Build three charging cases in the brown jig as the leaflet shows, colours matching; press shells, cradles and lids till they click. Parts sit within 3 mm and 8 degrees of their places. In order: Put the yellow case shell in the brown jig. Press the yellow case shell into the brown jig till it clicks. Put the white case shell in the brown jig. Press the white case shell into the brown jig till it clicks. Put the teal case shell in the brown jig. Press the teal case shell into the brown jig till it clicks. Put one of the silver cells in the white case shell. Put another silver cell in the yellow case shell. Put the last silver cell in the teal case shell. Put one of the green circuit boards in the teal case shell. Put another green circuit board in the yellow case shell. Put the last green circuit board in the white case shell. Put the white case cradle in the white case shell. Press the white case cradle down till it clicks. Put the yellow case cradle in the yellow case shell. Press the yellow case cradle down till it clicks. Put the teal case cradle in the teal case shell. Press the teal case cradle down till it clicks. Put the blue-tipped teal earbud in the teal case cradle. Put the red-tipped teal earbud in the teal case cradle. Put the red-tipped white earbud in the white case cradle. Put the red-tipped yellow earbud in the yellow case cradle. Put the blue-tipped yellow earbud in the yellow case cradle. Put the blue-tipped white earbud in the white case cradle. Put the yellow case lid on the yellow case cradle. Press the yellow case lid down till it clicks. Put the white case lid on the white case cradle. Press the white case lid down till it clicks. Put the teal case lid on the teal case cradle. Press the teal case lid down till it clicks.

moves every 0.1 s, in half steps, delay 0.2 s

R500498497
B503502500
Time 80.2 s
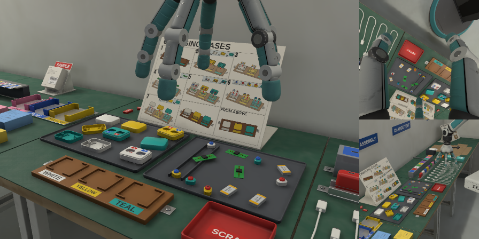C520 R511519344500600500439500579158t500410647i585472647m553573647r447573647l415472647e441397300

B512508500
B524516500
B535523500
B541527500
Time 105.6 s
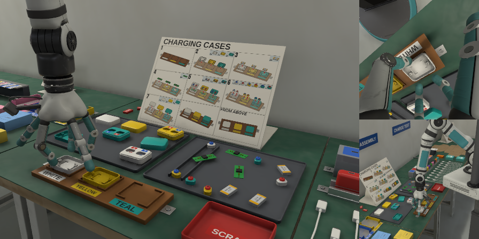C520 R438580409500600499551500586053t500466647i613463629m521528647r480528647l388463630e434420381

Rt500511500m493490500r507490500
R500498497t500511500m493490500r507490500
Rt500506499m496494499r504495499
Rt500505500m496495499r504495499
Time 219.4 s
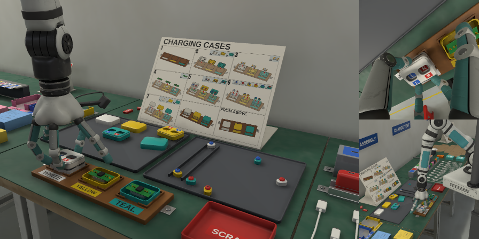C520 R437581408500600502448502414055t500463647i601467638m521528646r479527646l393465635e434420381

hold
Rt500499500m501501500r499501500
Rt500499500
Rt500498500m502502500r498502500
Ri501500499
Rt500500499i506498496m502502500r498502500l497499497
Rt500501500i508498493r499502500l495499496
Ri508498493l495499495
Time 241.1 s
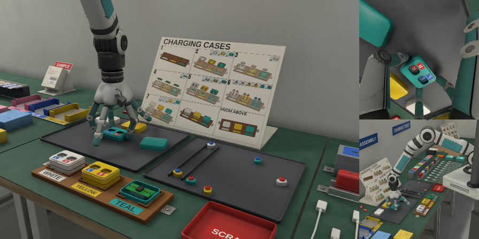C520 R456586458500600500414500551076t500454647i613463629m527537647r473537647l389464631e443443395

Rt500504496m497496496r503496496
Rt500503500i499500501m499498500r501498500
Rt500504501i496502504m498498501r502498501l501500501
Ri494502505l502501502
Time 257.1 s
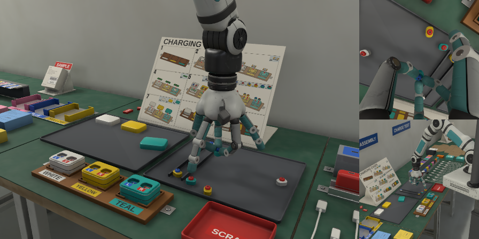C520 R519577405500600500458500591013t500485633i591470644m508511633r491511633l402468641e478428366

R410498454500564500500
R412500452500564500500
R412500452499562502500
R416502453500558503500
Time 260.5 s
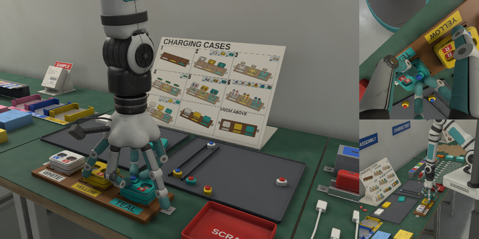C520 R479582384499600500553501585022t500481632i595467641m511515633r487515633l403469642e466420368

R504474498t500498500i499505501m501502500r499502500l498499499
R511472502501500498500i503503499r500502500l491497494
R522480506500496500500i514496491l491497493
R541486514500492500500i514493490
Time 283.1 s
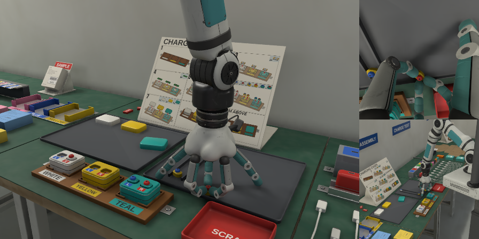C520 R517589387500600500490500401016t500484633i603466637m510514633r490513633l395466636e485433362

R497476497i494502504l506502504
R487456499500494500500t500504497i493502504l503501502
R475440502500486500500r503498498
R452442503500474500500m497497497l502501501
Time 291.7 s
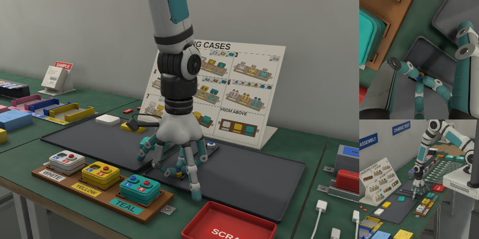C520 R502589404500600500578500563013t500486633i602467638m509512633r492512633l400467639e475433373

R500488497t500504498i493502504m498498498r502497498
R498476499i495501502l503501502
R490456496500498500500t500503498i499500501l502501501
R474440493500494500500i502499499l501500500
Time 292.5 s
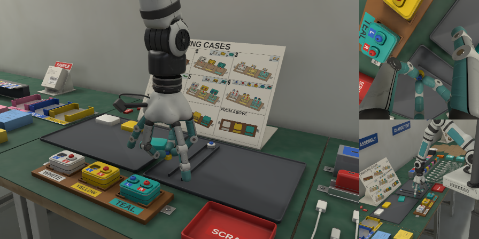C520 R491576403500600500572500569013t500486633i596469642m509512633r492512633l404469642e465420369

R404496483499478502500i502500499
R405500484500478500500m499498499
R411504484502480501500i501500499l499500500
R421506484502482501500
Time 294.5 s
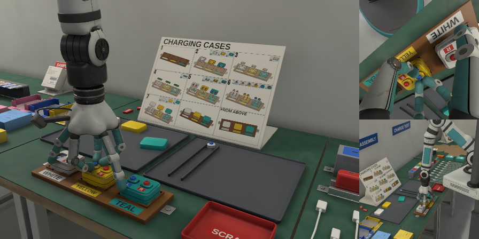C520 R457582398500600500550500586013t500486633i599468640m509512633r491512633l401468639e449420377

Rt500498500r499501500
Rt500498500m501501500r499501500
Rt500497500m502503500r498503500
Rt500496500m502503500r498503500
Rr498503500
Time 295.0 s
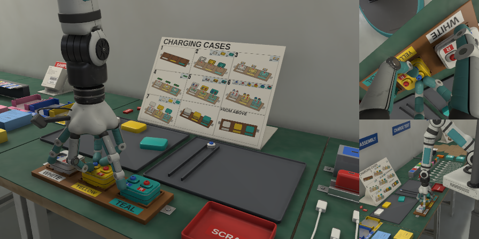C520 R457582398500600500551500586016t500484633i599468640m510513633r491513633l401467639e449420377

Rl501501501
hold
Rl501502501
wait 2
R500486497
R501472498t500498500i502499498m501501500r499501500l498501499
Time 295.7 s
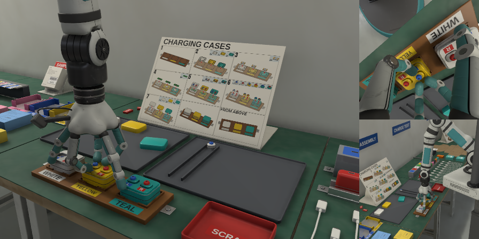C520 R457582398500600500551500586024t500480633i599468640m511516633r488516633l401468639e449420377

R510472504500496500500i508498495l492498495
R524480513500492500500t500499500i509497493l491496494
R543486527500486500500i509497493l492496494
R562488541500480500500i507498494l494497494
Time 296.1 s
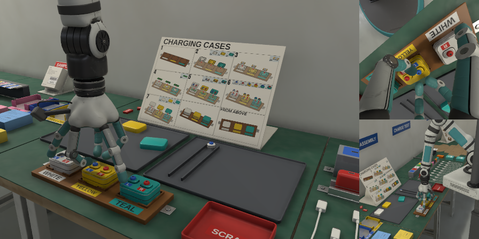C520 R459577399500600500549500587026t500479633i604466637m512517633r488517633l396468637e449417374

R576492550500478500500l495498496
R582496552500476500500
R583498554500474500500l498499498
R583498554501472498500
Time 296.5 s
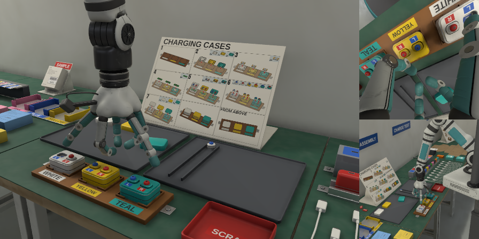C520 R473576408500600500535501594026t500479633i611464630m512517633r488517633l388464630e456420374

R585498555501474498500
R585498555501474498500
R583498554500474500500
R583498554500474500500i501500499
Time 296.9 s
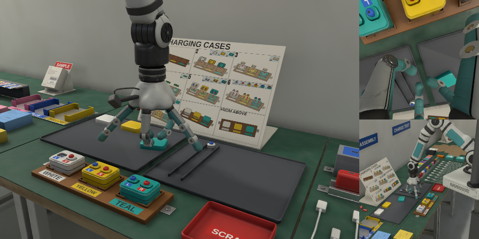C520 R491576421500600500516500599026t500479633i612464630m512517633r488517633l388463629e464427376

R583500554501474498500
R583502554501474498500
R579510550501476498500
R570520545501478498500
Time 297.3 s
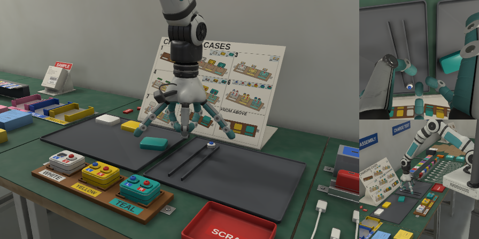C520 R510576433500600499496501600026t500479633i613464629m512517633r488517633l387463629e472438379

R549532532501484498500
R530536518501490498500
R513522506
hold
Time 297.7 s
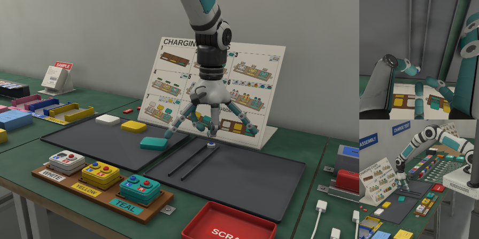C520 R523582442500600499481501598026t500479633i613464629m512517633r488517633l387463629e477451383

R500498497
hold
R500500497
R500506497
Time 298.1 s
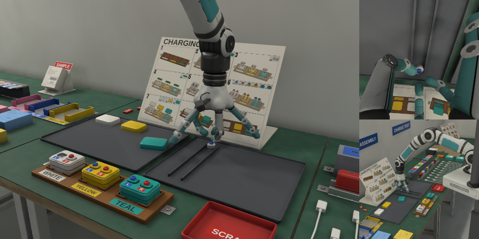C520 R524583443500600500480500598026t500479633i613464629m512517633r488517633l387463629e477452383

R498514499500498500500
R498518499
R501518498
R501514498
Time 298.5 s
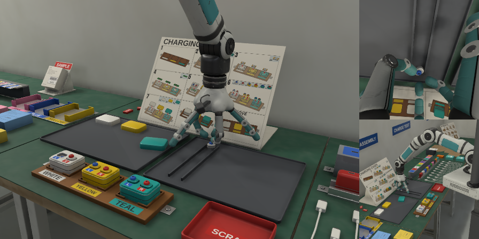C520 R524586443500600499479501598026t500479633i613464629m512517633r488517633l387463629e478455384

R500508497
hold
hold
Rt500504500m498497500r502496500
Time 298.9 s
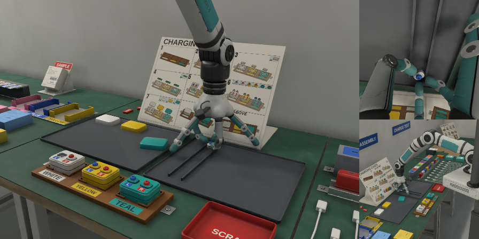C520 R524589443500600500479500598026t500479633i613464629m512517633r488517633l387463629e478456384

Rt500505500m497496500r503495500
Rt500505500m497496500r504495500
Rt500505499m497496499r504495499
Rt500505499m497496499r504495499
Rt500505500m497496500r503495499
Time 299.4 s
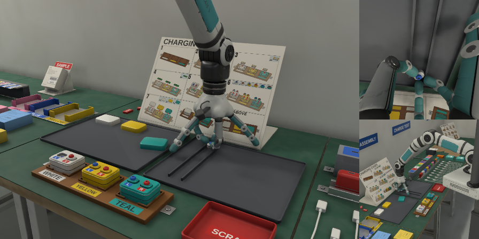C520 R524589443500600500479500598016t500484633i613464629m510513633r491513633l387463629e478456384

Rt500501499m499499499r501499498
Rt500503496i498500502m498498497r502497496l502501503
Rt500505494i495501504m497496495r503495494l505502504
R500500497i494502505r503495496l506502505
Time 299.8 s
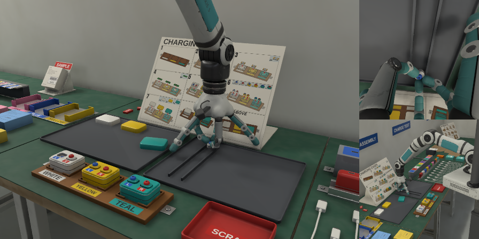C520 R524589443500600500479500598012t500486634i613464629m508512633r492511634l387463629e478456384

Rt500506496i494502505l506502505
Ri494502505m498496497l506502505
Ri494502505l506502505
Ri494502504l506502504
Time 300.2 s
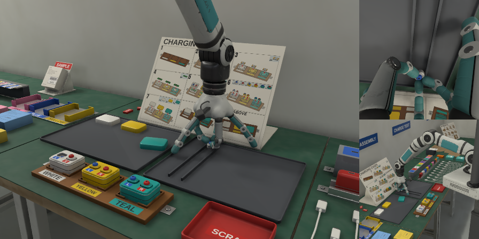C520 R524589443500600500479500598013t500485632i606465634m508512632r492511633l394465635e478457384

Ri494502504l506502504
R500492497t500505497i493502504r503496497l507502504
R500484497i493502504l507502504
R493466496t500504497i493502504m499497498r503497497l507502504
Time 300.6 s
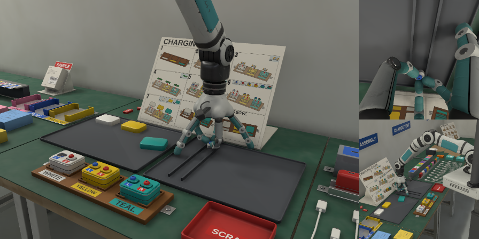C520 R524589443500600500479500598013t500486633i599468640m508512632r492511633l401468640e478456384

R481446491502504501500i494502503l506502503
R461438484500510500500r502497498
R437448475500516500500l502501501
R416464469500520500500i501500500l499500500
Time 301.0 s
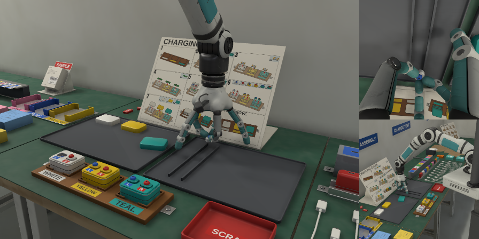C520 R522581442500600500482500598013t500486633i591470644m509512632r492511633l409470644e475446382

R405480466500522500500
R402492463499524502500
R401496462499524502500l499500499
R401498462500524500500i501500500
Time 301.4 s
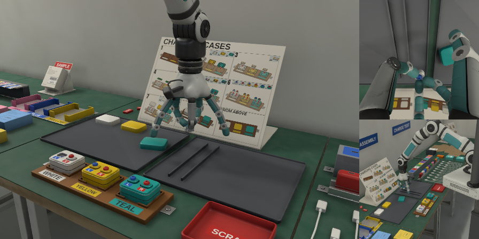C520 R503574435501600500497500600013t500486633i592470644m509512632r492511633l408470644e466433380

R401498462502524501500
R401498464500524503500i501500499
R401498464499524502500
R401498462500524500500
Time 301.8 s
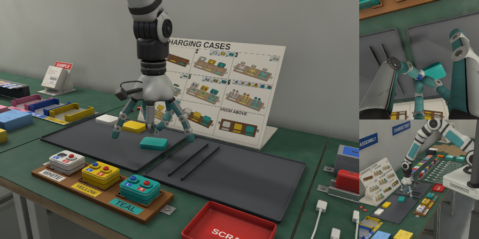C520 R481574428500600500515500599013t500486633i593470644m509512632r492511633l408470643e456424379

R401498462500526500500
R402498463502526501500
R402498463500524503500
R405500463499522502500
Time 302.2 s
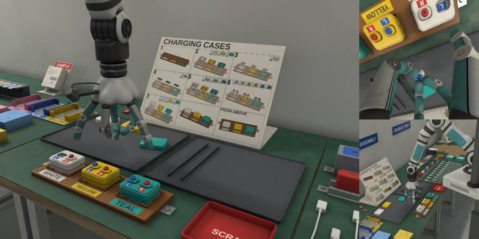C520 R460574420501600500534500594013t500486633i593470643m509512632r492511633l408470643e444419378

R410504467500522500500
R429508472500518500500
R452510479500512503500
R475508489500506503500
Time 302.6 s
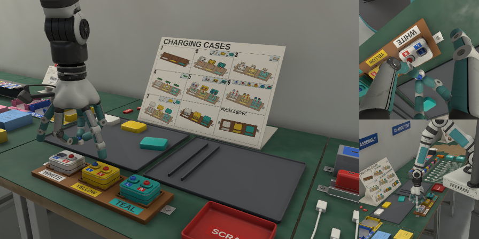C520 R440575413501600500549500587013t500486633i593470643m509512633r492511633l408470643e434417378

R491504495
hold
R500498497
hold
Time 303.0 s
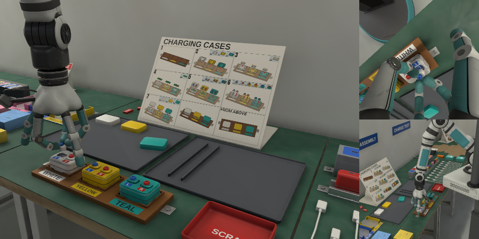C520 R435577411500600500553500585013t500486633i593470643m509512633r492511633l408470643e432418379

R501502498
R501510498500498500500
R501516498
R500520497500498500500
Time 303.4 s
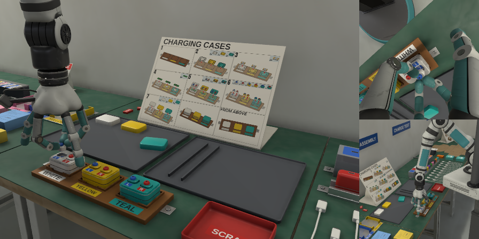C520 R435577411500600500552500585013t500486633i593470643m509512633r492511633l408470643e432418380

R500518497
R501510498
R501504498t500502499m500498499r501499499
Rt500501500m500499500r500499500
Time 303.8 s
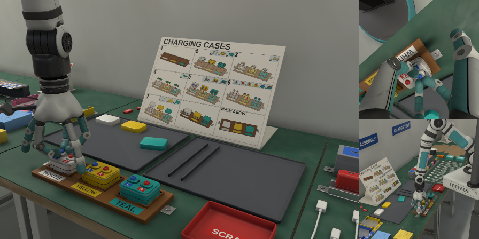C520 R435581411500600499551501586013t500486633i593470643m509512633r492511633l407469643e432421382

Rt500499500m500501500r500501500
Rm501501500r499501500
Rt500498500m501502500r499502500
Rt500498500
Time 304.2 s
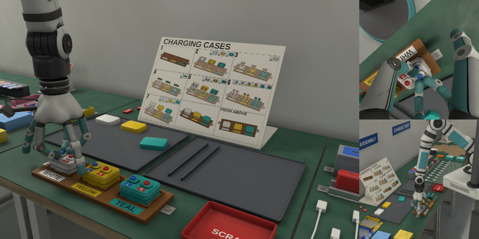C520 R435582411500600499552501586013t500485633i593470643m509512633r492511633l406469642e432421383

Rt500496500m502503500r497503500
hold
Rl502503501
Rl502503502
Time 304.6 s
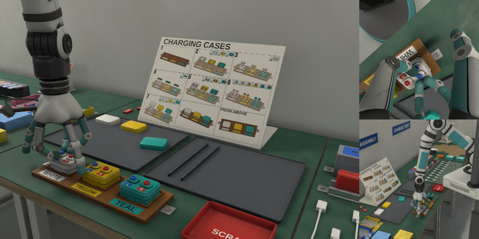C520 R435582411500600499552501586021t500481633i593470643m511515633r490514633l406469642e432421383

hold
Rl503504502
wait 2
R500484500l503504502
R500470500l503505502
R500462497
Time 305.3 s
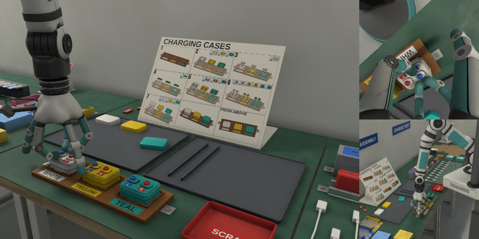C520 R435581411500600499552501586022t500481633i593470643m511516633r489515633l407469643e432421382

R500464497i508497495r500501500l491496495
R500476497i514495491l485493491
Ri515495490l487493492
Ri511496492l489495491
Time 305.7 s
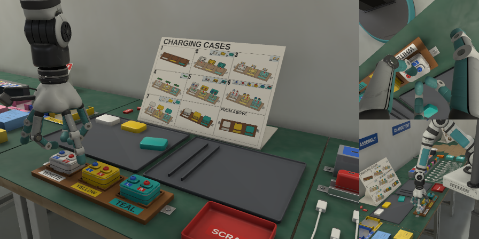C520 R435574411500600500551500586023t500481633i597469641m511516633r489515633l405471642e432415377

Ri507498494l491496493
hold
Rt500492506i502499498m505507506r495507506
Rt500471515m518524516r482524516
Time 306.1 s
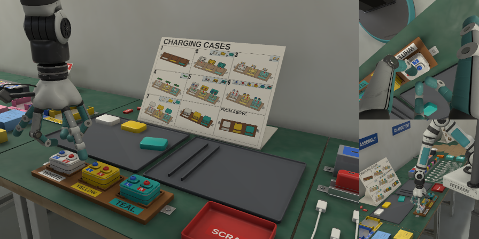C520 R435574411500600500551501586023t500481633i611464631m511516633r489516633l390464632e432415377

Rt500451516m532544516r468544516l499500499
Rt500444507m533545507r467545507
Rt500458499m524533499r476534498
Rm513518496r487518495
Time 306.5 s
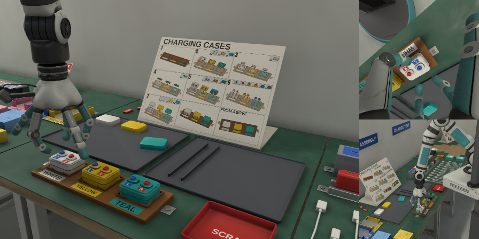C520 R435574411500600500551501586101t500442650i612463629m534547651r466547651l388463630e432415377

Rr494508497
hold
hold
R505494510t500507500m499498500r502498500
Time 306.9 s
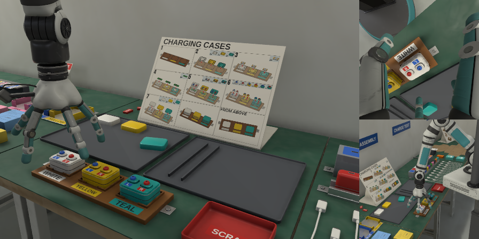C520 R435574411500600500551501586158t500411647i612463629m552572647r448572647l387463629e432415377

R513488525t500511500m496495500r504495500
R525488548t500511499m495493499r506492500
R536490568t500508499m494492499r506492500
R543492582t500506500m494492500r506492500
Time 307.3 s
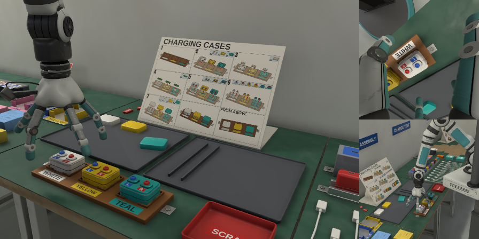C520 R437573415500600500551501586151t500419647i612463629m550569647r450568647l387463629e433416377

R546496587t500505500m494492500r506492500
R548498592501500498500t500505500m494491500r506491500
R546498593t500505500m494491500r506491500
R548498592t500506500m493491500r507491500
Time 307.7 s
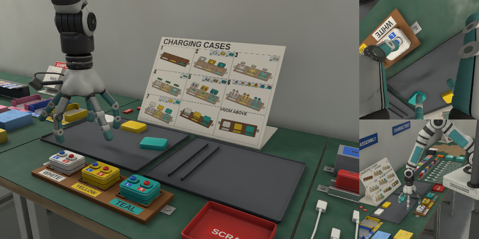C520 R447572434499600499551501586128t500428647i612463629m542558647r458558647l387463629e438423383

R548498592t500507500m493491500r507491500
R546498590t500508500m493491500r507491500
R545502589t500508500m493491500r507491500
R543514585t500508500m493491500r507490500
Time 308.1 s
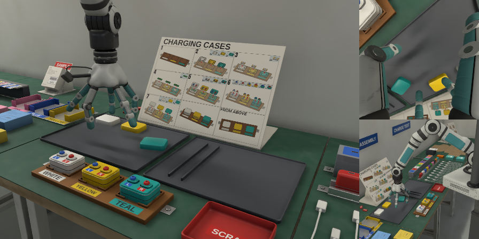C520 R457572454500600499551501586105t500435647i612463629m534547647r466547647l387463629e443434390

R539524577t500508500m494491500r503495500
R529536555503502500500t500508500m497496500r503496500
R518540531t500509500m498497500r502497500
R507526514m499498500
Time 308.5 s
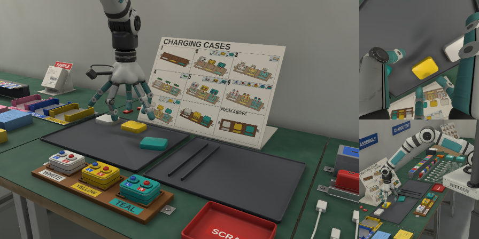C520 R466576472500600499551501586082t500446647i612463629m527537647r472538647l387463629e447450397

Rt500512497i498501502m493490497r507490497l502501502
Rt500501500i501500500m499499500r501499500l499500500
Rt500502500m501501500
R500498497
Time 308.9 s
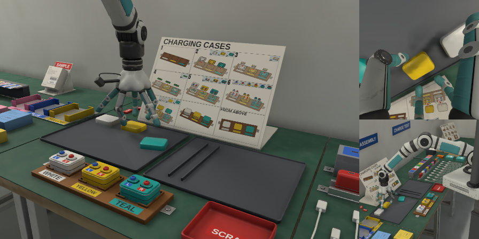C520 R467581475500600500552500585065t500457645i612464630m523531646r477532646l388464630e447454398

hold
hold
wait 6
R500506497
R500514497
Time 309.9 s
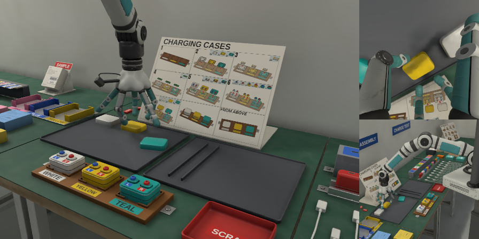C520 R467581475500600500552500585070t500457646i612464630m525534646r475535647l388464630e447454398

R500520497
R500518497
R498514496
R500508497
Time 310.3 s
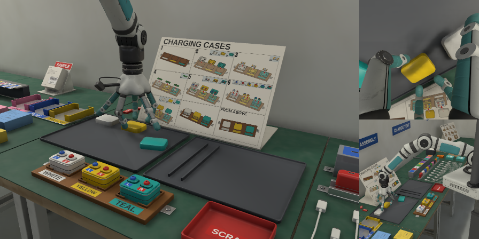C520 R467585475500600500552500585070t500457646i612464630m525534646r475535647l388464630e448457399

hold
R500498497
Rt500501500m499499500r501498499
Rt500504500m497496500r503495499
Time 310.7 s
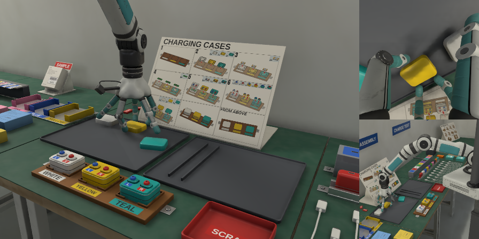C520 R467586475500600500552500585070t500457646i612464630m525534646r475535647l388464630e448458399

Rr503496500
Rt500504500m497496500r502497500
Rt500504500m497496500r502497500
Rt500504500r503496500
Rt500504500m497496500
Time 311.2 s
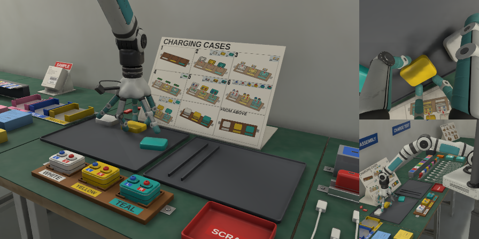C520 R467586475500600500552500585060t500462646i612464630m522530646r478530646l388464630e448458399

Rt500500501m500499500r500501500
Rt500503499i499500500m498498499r501498499l501500501
Ri498501502m499498499l503501502
Rt500505498i497501503m498497499r502497499l504501503
Rt500504499l503501503
